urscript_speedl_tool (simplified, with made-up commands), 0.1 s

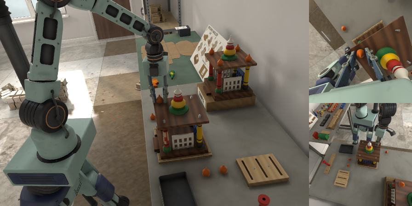R -34 553 867, 0 100 0, 98 0 -21, 36. Base. Camera 765, -6 55 83, 99 10 0

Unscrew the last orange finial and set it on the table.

speedl(in_tool([-0.004, 0.002, 0.000, -0.01, -0.02, 2.06]), a=5)
rq_move(189)
set_base([0.000, 0.000, 0.00])
